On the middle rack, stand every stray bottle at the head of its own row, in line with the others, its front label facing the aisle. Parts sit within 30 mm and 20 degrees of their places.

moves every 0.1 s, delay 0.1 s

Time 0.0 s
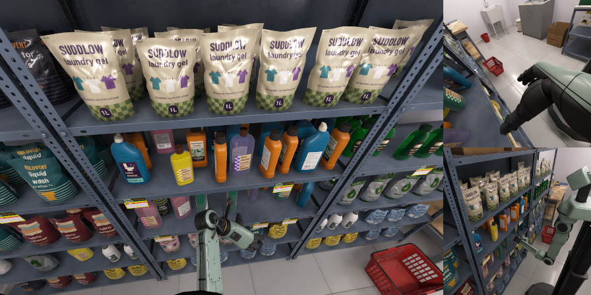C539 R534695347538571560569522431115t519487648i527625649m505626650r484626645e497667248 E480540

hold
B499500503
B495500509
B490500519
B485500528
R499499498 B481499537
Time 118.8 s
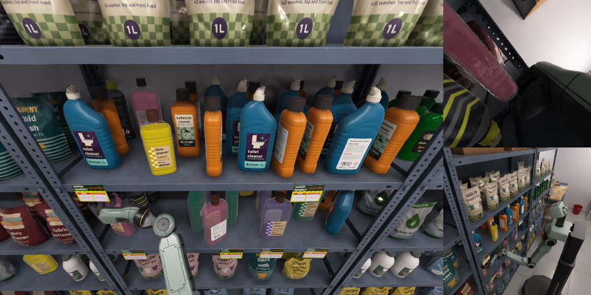C531 R397618368442472577420500440024t521535648i532579649m508578649r486552568e488665270 E500531

R499499508
R499500506500501500500
R499501504
R500503501
R500504499
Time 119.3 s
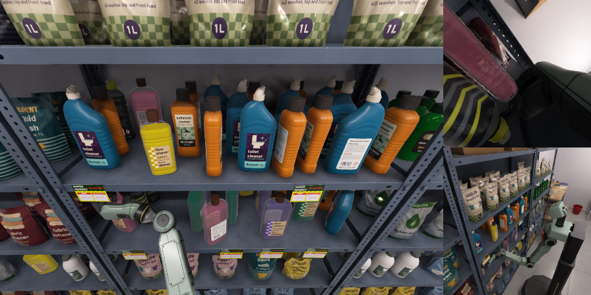C531 R396620372443472577420500440024t521535648i532579649m508578649r486552568e487664273 E500531

R501504499
R501504499t498518494i498490497m500493497
Rt500506498i499497499m500497499
Rt501500500i501500500m501500500
Rt501500500i501501500m500501500
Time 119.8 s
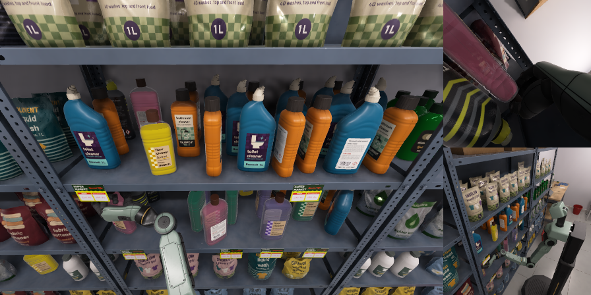C531 R396621372443472577420500440025t520534648i531580649m508578649r486552568e487664273 E500531

Rt501500500
Rt501500500i500501500m500501500
Rt501499500i500503500m500502500
Rt501499500m500503500
Ri500503500
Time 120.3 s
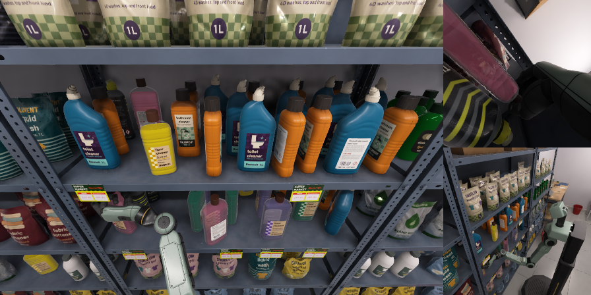C531 R396622372443472577420500440030t520532648i532582649m508581649r486552568e487664273 E500531

Rt500494500i499505500m500506500r500499503
Rt499491500i499510500m500510500r500498507
Rt499490501m500511501r500497508
Ri500505501m500506501r500498507
R500500500i500500501m500501501r500499505
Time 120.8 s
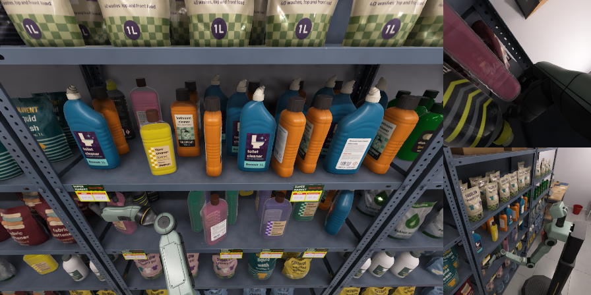C531 R396622372443472577420500440051t520523649i531593649m508593649r487549575e487664273 E500531

Rt500498500
Rr500500502
hold
hold
R501500498
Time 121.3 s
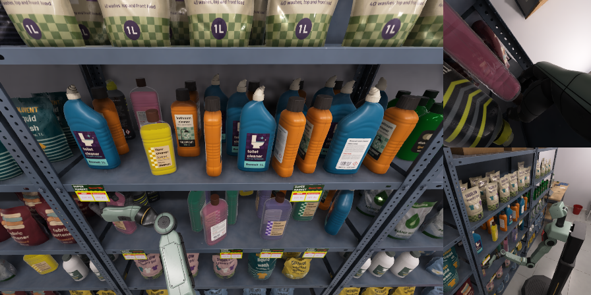C531 R396622372443472577420500440053t520520649i531592650m508592650r487548579e487664273 E500531

R502501494
R505503489
R508504483
R509504478
R508502474
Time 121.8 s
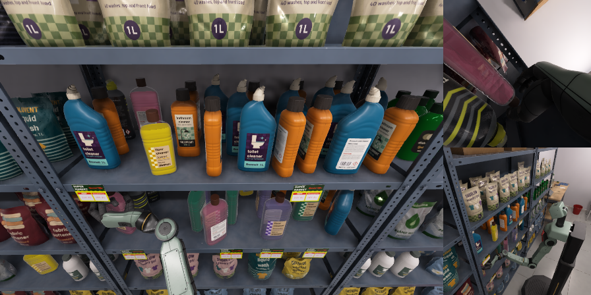C531 R399623366443472577420500440053t520520649i531592650m508592650r487548579e489666268 E500531

R506500475
R504499479
R502498486
R501499492500499500500
hold
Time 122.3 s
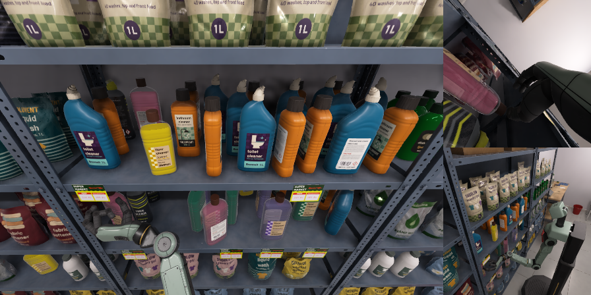C531 R401623355443472577420500440053t520520649i531592650m508592650r487548579e494669258 E500531

hold
hold
hold
R503499498
R506499495500499500500
R514498489500498500500
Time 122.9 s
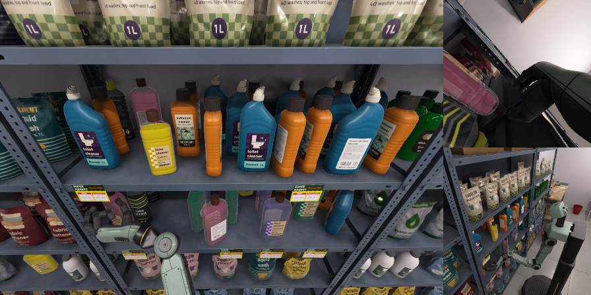C531 R402623354442472577420500440053t520520649i531592650m508592650r487548579e494669257 E500531

R523496483500498500500
R532495479500497500500
R539496476500497500500
R543497476500497500500
R545497476499497500500
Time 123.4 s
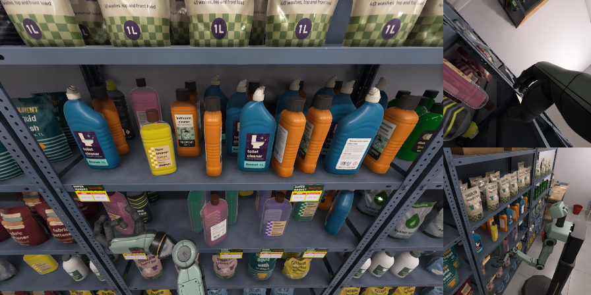C531 R418621343438473574423500436053t520520649i531592650m508592650r487548579e500670248 E500531

R546497477498498499500
R546496479498499498500
R547496482497501497500
R548497486496502497500
R548498490496503497500
